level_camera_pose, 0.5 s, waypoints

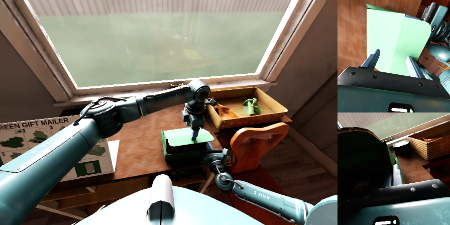R 190 523 362, -12 9 99, 99 8 11, 2. L 101 424 346, 1 100 -1, 16 -1 -99, 73. Base. Camera 614, 0 67 74, 100 0 0
R548631340488509599599508511002 L525606336501600499516499401073 B500500500

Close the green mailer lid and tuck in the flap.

R548631341489511599599507510000 L525616335499599513516513402069
